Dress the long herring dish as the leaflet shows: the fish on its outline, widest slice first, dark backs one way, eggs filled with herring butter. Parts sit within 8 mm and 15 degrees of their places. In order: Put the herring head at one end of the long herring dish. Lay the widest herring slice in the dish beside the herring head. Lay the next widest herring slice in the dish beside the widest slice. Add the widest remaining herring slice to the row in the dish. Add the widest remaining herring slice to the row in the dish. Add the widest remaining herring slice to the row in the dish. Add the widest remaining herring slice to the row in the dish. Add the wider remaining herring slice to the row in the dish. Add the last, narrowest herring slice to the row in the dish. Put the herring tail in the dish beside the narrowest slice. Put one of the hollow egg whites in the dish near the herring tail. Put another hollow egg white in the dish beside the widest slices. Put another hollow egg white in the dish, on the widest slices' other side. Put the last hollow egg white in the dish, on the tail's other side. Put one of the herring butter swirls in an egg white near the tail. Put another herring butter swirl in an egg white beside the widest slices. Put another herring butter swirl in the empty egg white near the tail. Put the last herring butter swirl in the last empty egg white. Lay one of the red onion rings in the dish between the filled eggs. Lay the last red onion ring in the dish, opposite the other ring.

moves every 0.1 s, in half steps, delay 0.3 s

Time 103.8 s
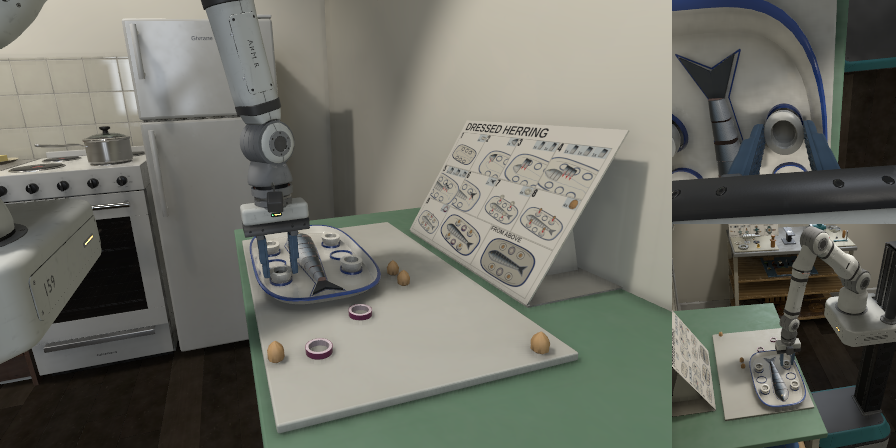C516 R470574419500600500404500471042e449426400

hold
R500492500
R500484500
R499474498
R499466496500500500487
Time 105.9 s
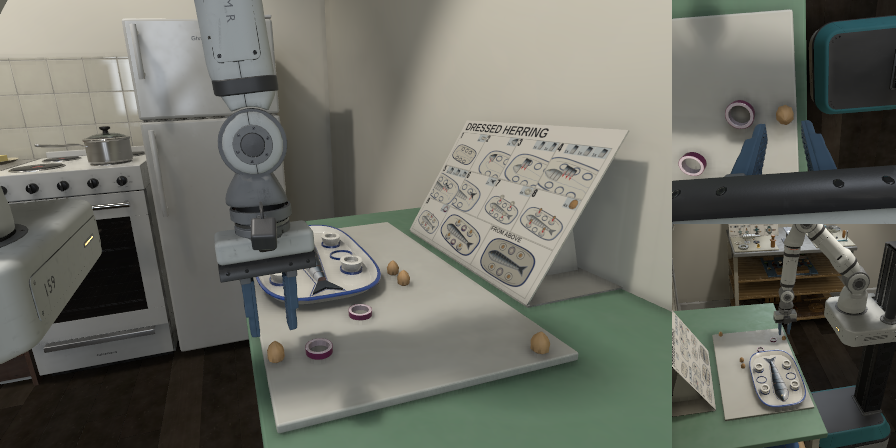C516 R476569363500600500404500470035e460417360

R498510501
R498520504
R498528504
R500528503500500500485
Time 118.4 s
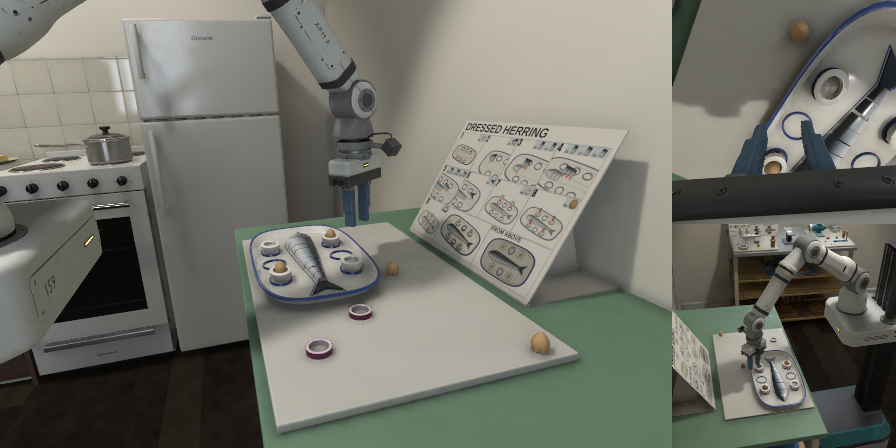C516 R508560442500600500441500419035e456434402

R531536456499484498500
R514516479
hold
R500500500500500500500
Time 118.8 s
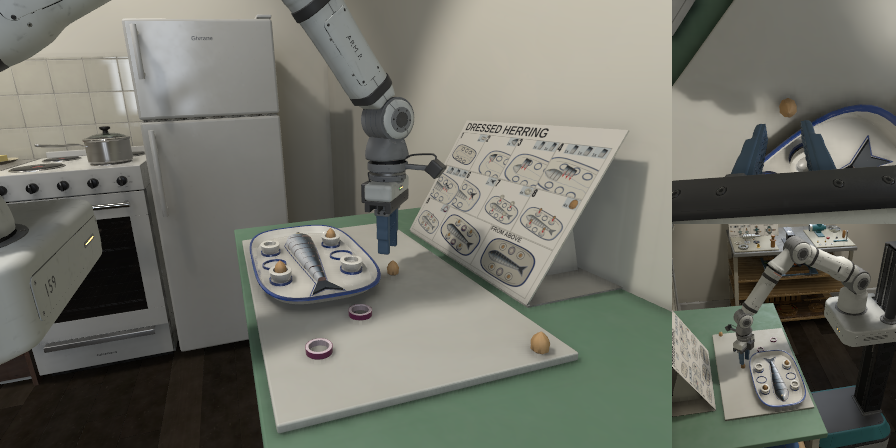C516 R520569426499600500459500409035e466439394

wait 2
R500510500
R500522500
R500530500
R501528502500500500485
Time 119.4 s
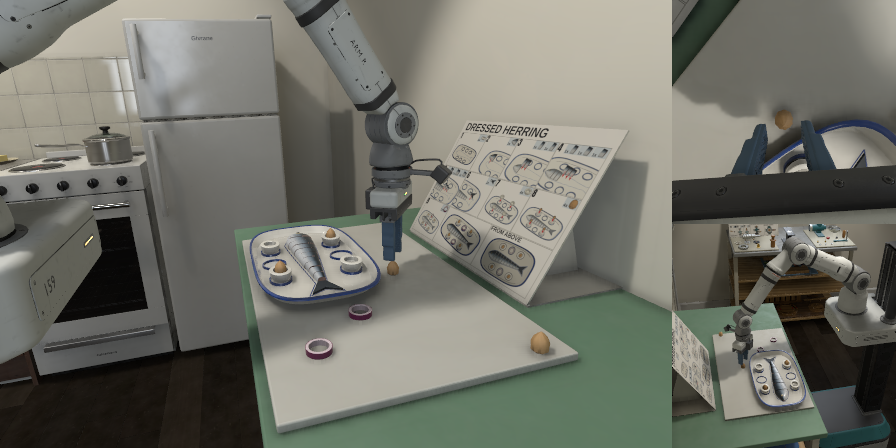C516 R521570425500600500461500408035e468441393

R500520500
R500510500
R500502500
hold
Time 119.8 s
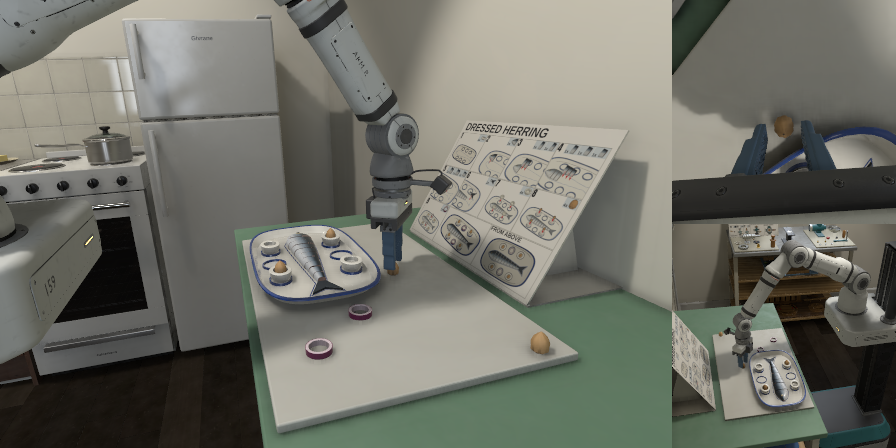C516 R521576425500600500461500408032e469445394

hold
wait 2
R500488500
R500476500
R500458500
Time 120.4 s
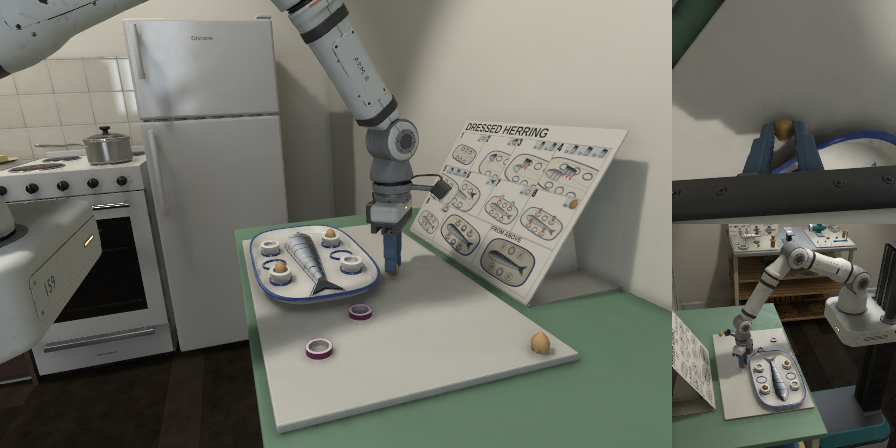C516 R521577425500600500461500408021e469445394

R494448499
R475442504
R449448509
R425466514
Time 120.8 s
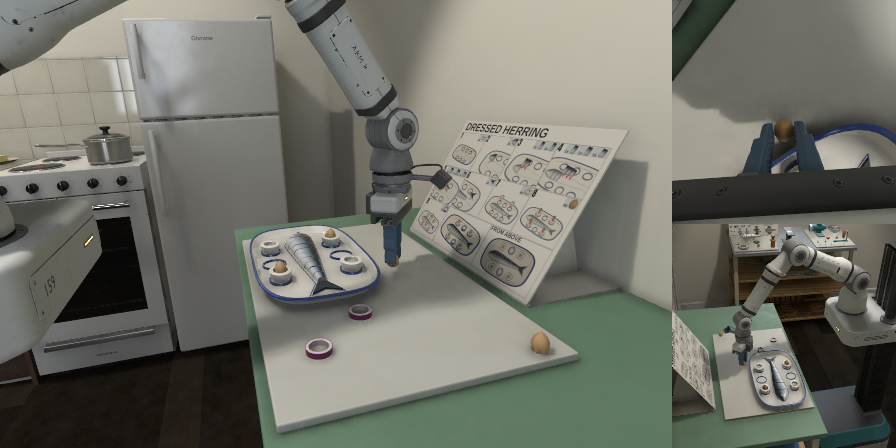C516 R521571425500600500461500408021e468442393

R417486516
R431498512
R455500507
R478500504
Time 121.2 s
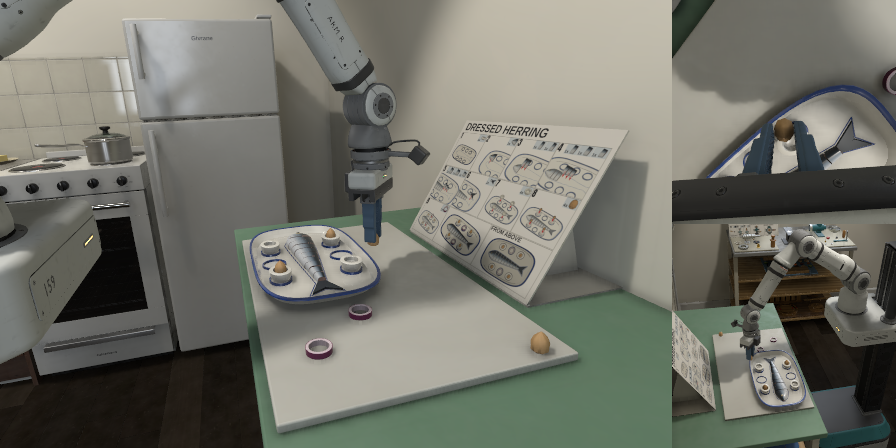C516 R510562427500600500461500408021e461432393

hold
hold
hold
hold
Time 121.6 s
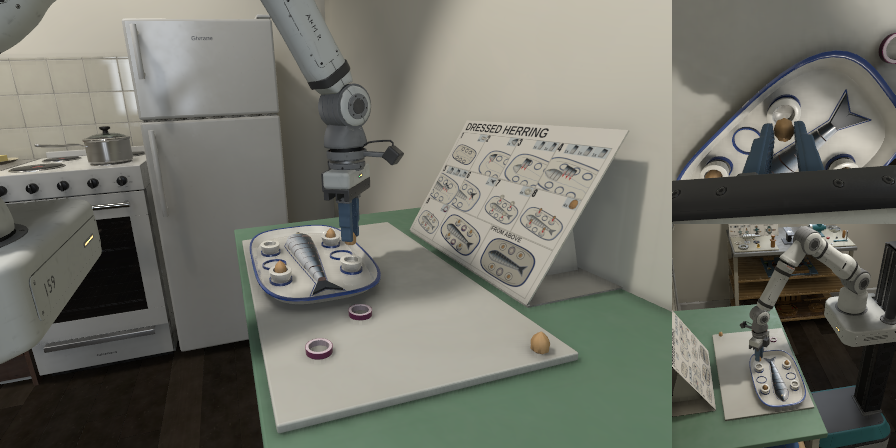C516 R502562428500600500462500408021e456428395

R499514498
R500530497
R502542499
R501540502
R498530501
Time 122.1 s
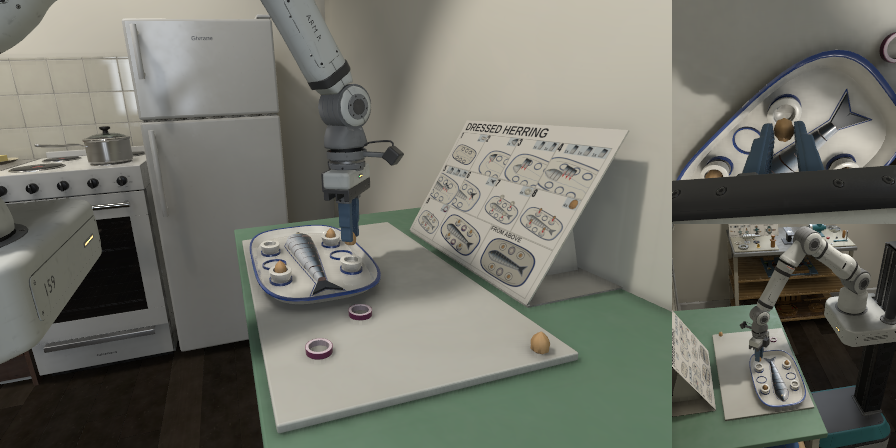C516 R502563428500600500461500408021e456429395

R500520500
R500510500
R500506500500500500509
hold
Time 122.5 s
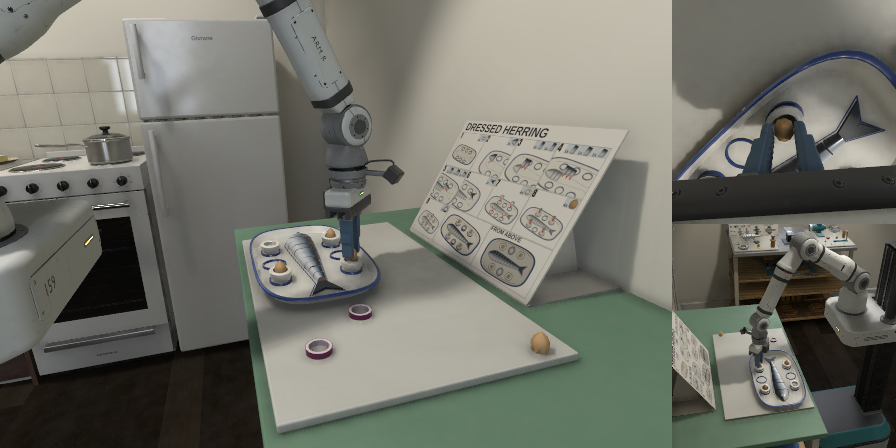C516 R502571428500600500461500408021e460434397

hold
hold
hold
hold
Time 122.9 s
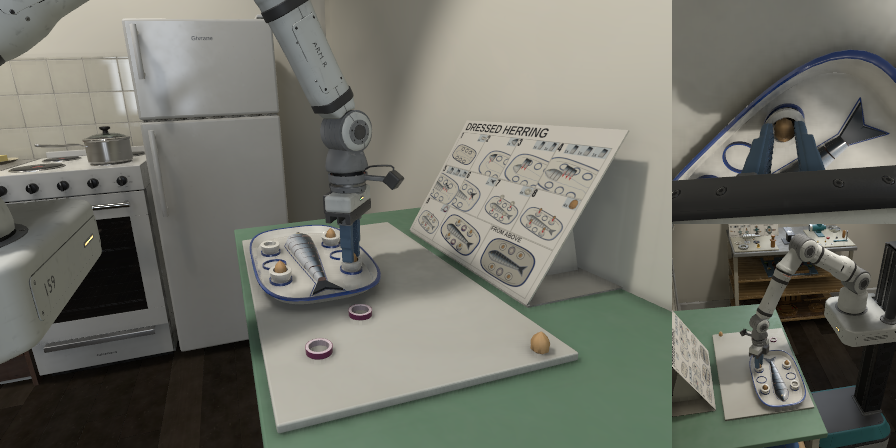C516 R502572428500600500461500408030e460435398

R499490498
R499480498
R499464498
R502456496500500500505
R519448478
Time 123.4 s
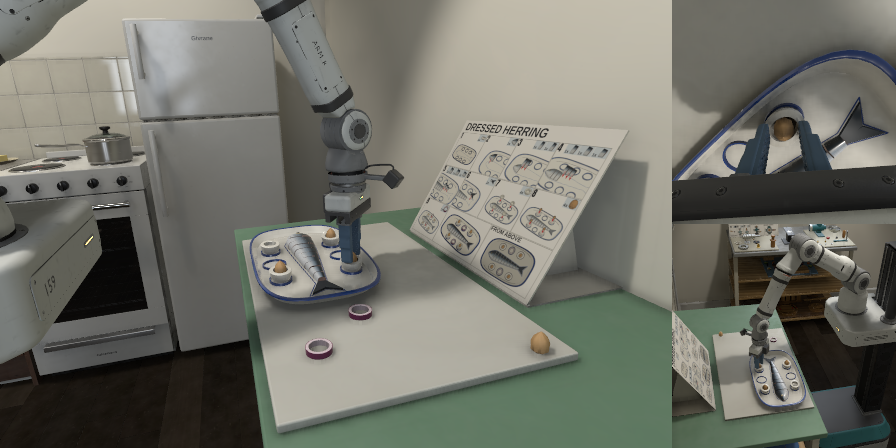C516 R502571428500600500461500408030e460434398

R539450455
R562466430
R576486411
R584500403
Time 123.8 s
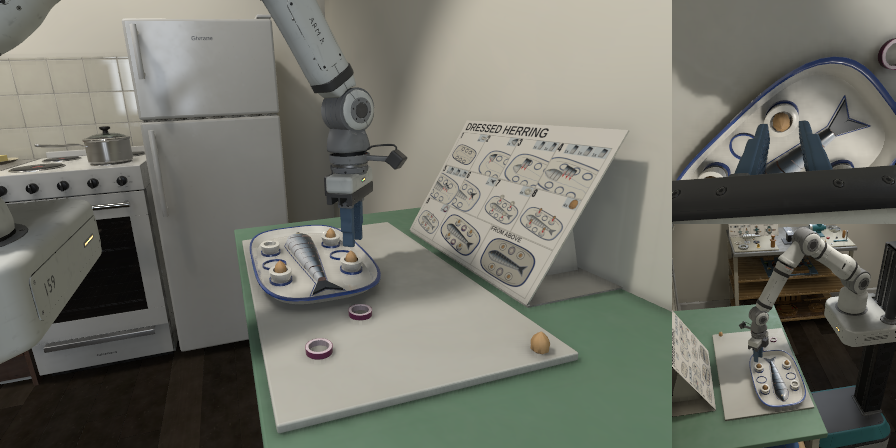C516 R504562426500600500462500408034e457429394

R584500400
R584500400499500498500
R584498403
R584500403
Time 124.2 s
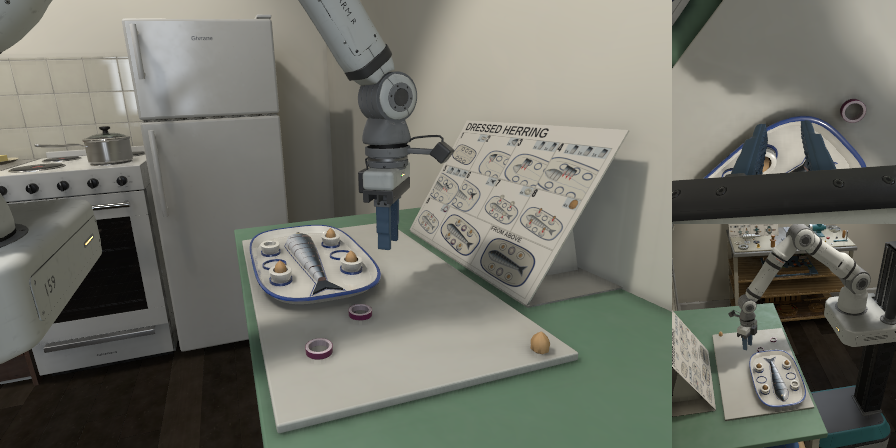C516 R522559406499600501461500408035e465429380

R586500401
R584506400
R584514403
R577534410
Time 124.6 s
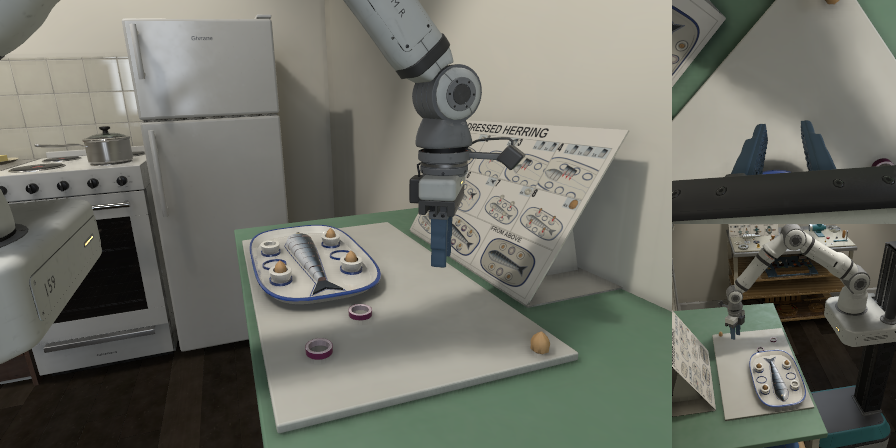C516 R537559388500600500461500408035e471433372

R570550421
R552550440
R534538462
R514518482
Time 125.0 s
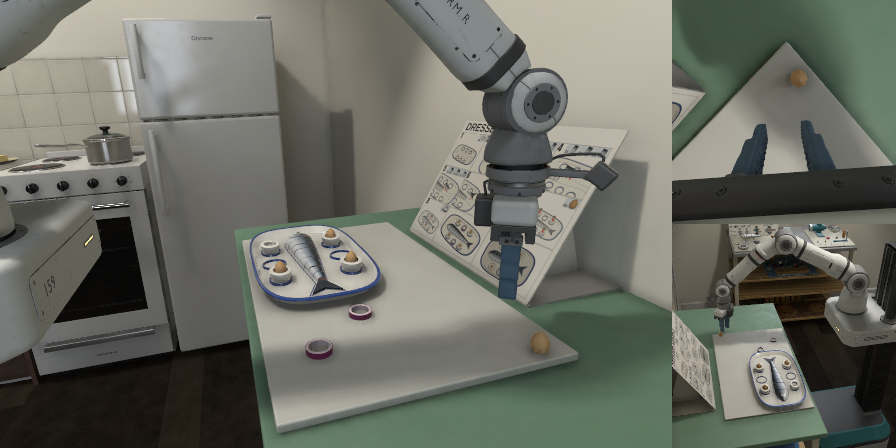C516 R553564369500600500461500408035e480443361

R504506495
hold
hold
hold
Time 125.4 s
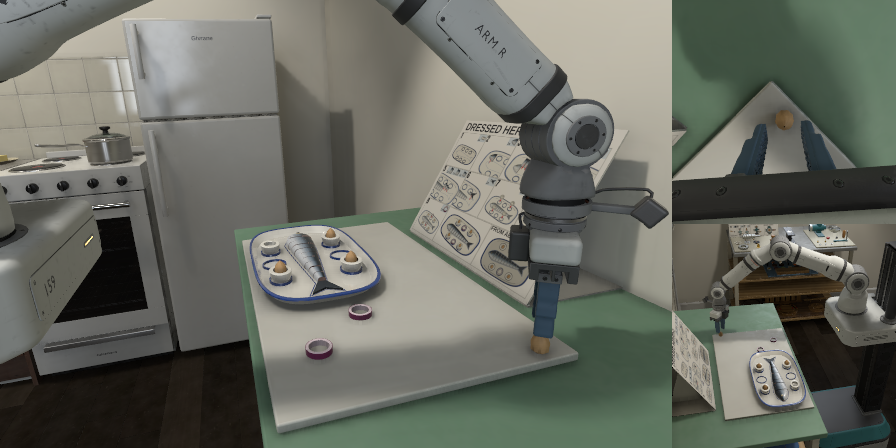C516 R559571362500600500461500408035e485454356

R500510500
R499522498
R499530498
R500526500500500500485
R500518500
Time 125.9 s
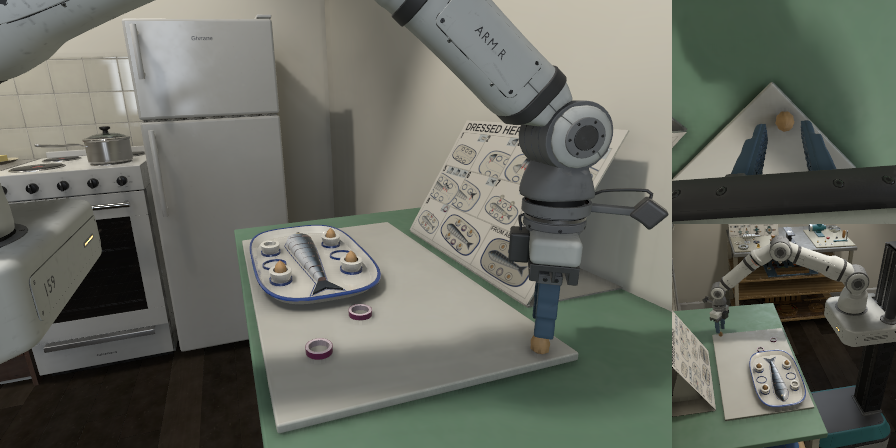C516 R559572362500600500461500408035e486454356

R500510500
hold
hold
hold
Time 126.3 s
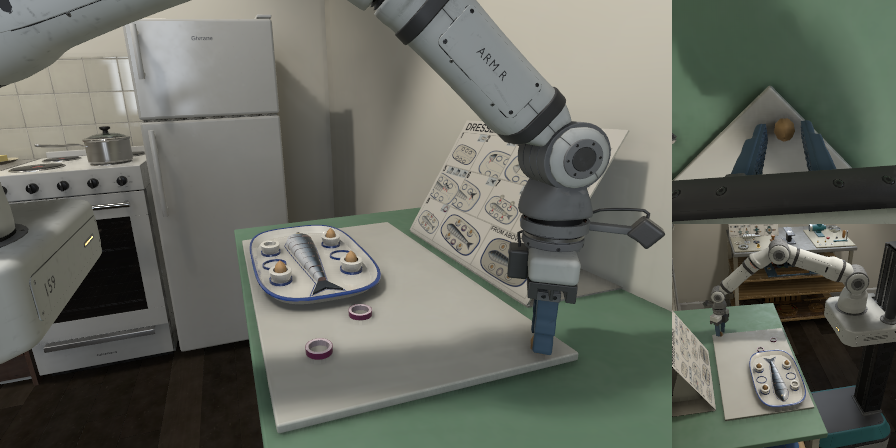C516 R559577362500600500461500408035e487458356

hold
R500500500
hold
hold
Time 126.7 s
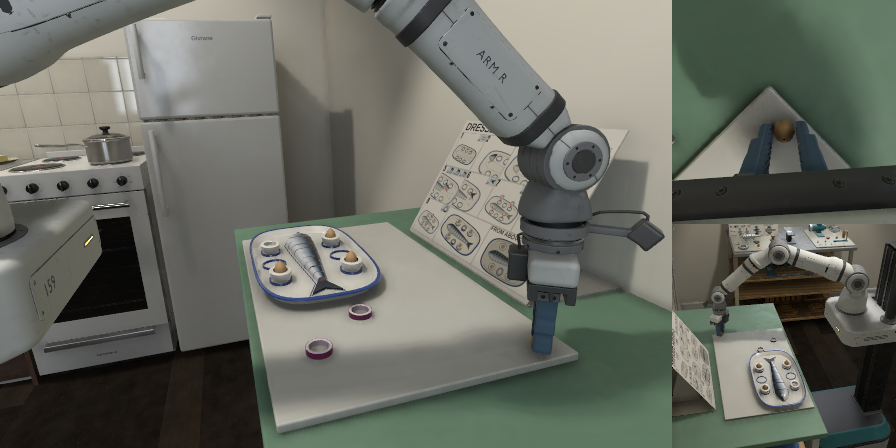C516 R559577362500600500461500408022e487458356

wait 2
R500488500
R498474501
R498454501
R495442504
R481438517
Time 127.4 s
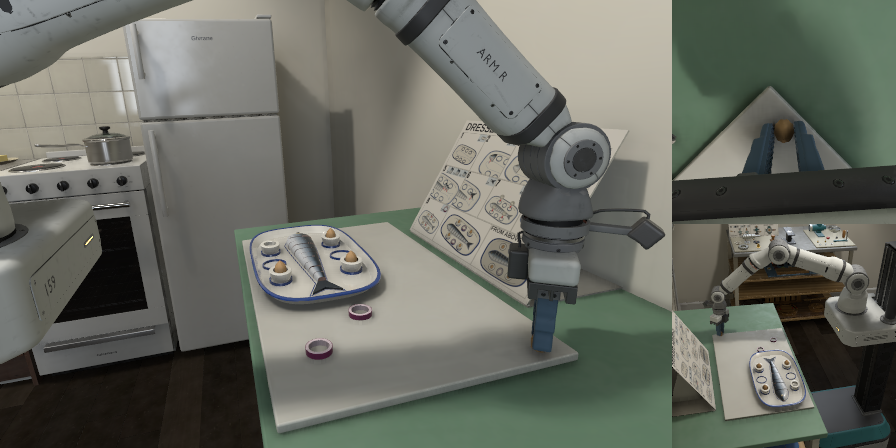C516 R559576362500600500461500408021e487458356

R458444537
R432454562
R416462577
R407472586
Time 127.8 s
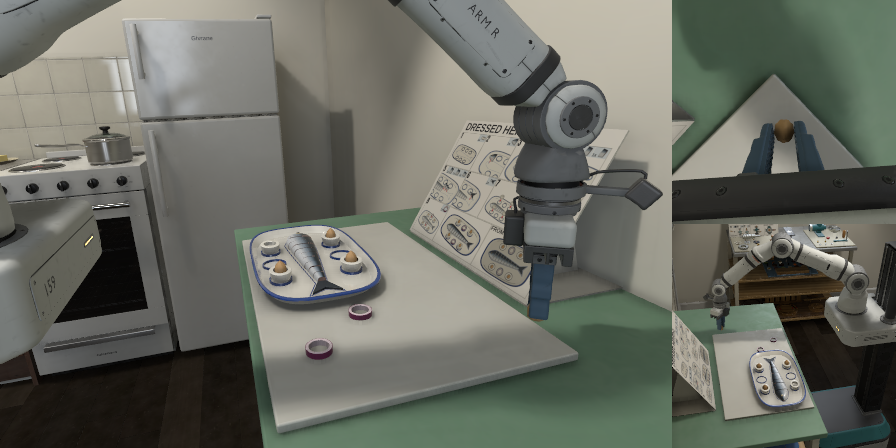C516 R557565364500600500461500408021e484450357

R407480586
R407492586
R407498586
R409500588
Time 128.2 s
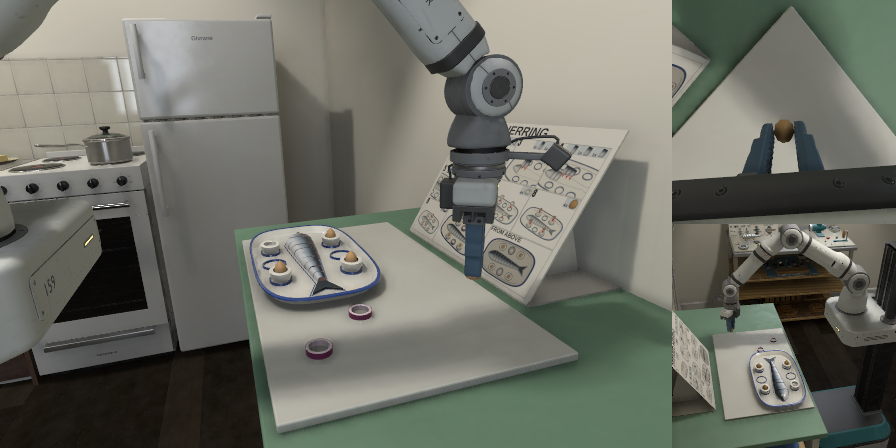C516 R538557382500600500462500408021e472432367

R409500588
R407500586
R406500585
R407500586
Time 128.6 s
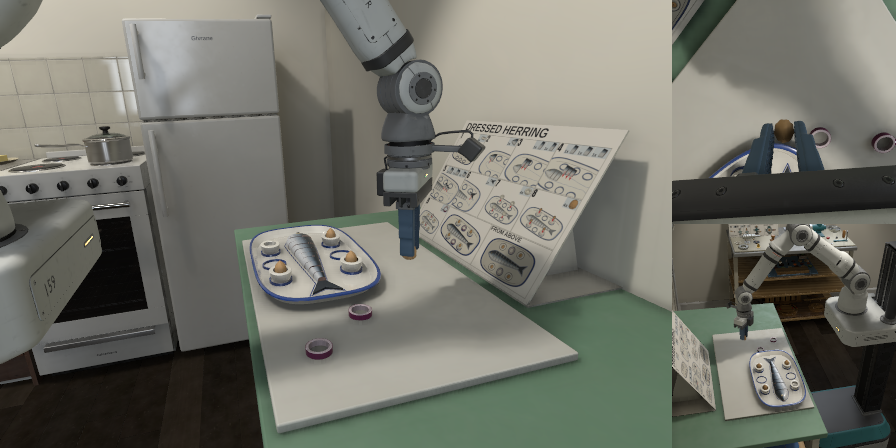C516 R522557397500600500461500408021e465427375

R407500586
R407500586
R407500586
R407500586
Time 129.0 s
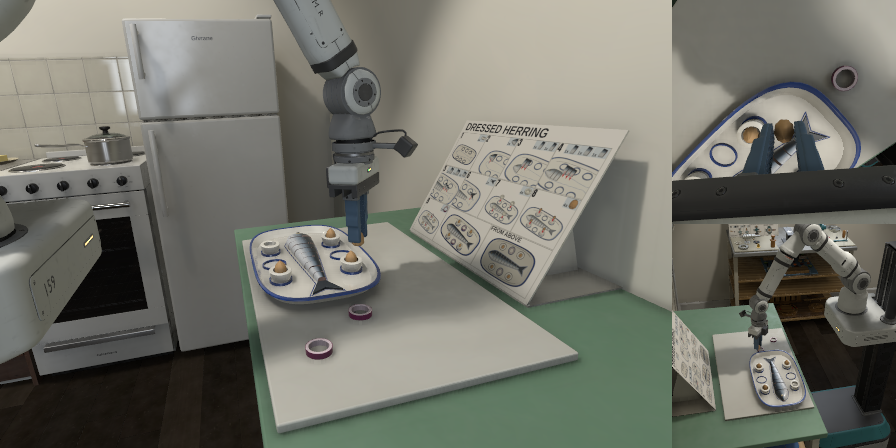C516 R503557415501600500461500408021e456422385

R407500586501500502500
R409502588
R409508585
R415516580
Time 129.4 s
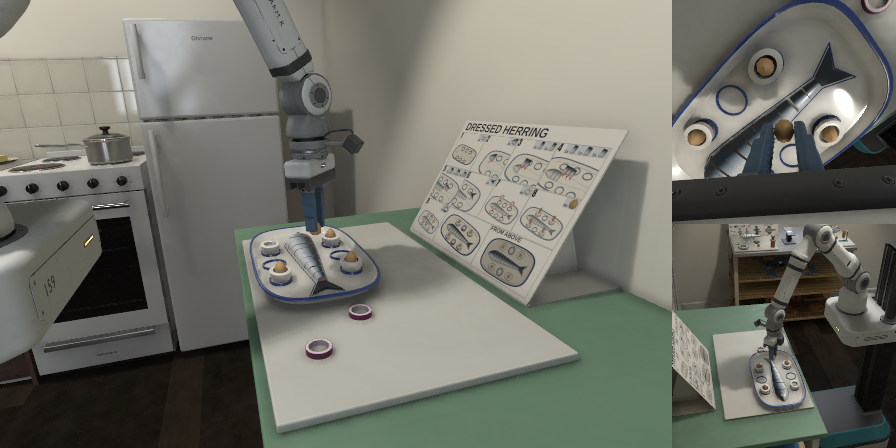C516 R484557432501600499461500408021e446420396

R425522570
R445522553
R464516535
R482508516
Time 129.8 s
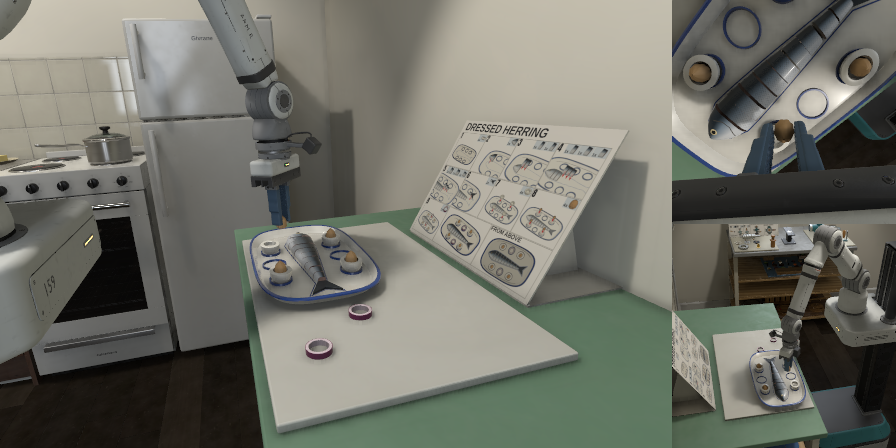C516 R466559449501600499461500408021e436421406

hold
hold
hold
hold
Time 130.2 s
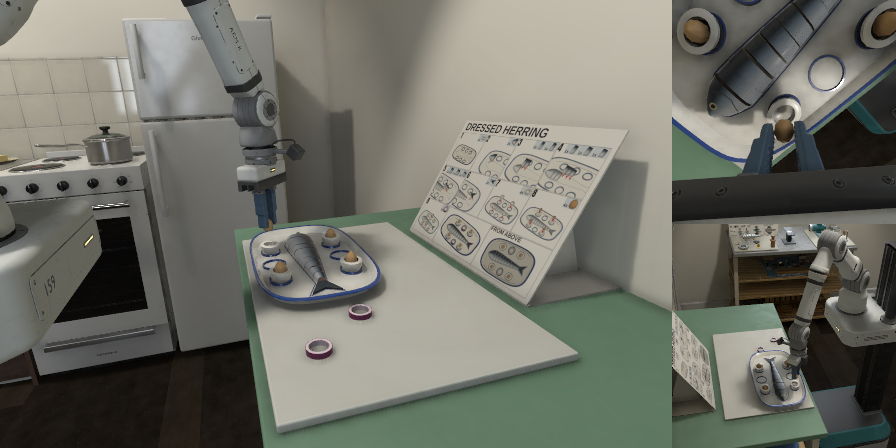C516 R460562455500600500461500408021e432424412

R500514500
R500530500
R500540500
R501540502
R500530500
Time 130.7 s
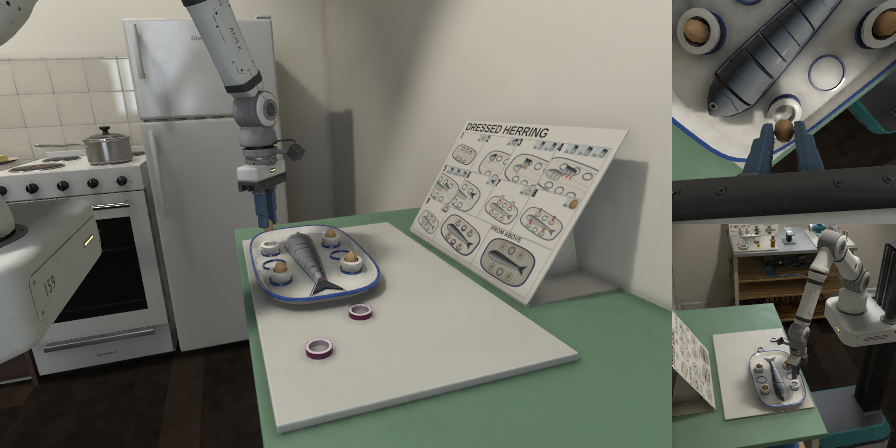C516 R460563455500600500461500408021e433424413

R500520500
R500510500
R500506500500500500509
hold
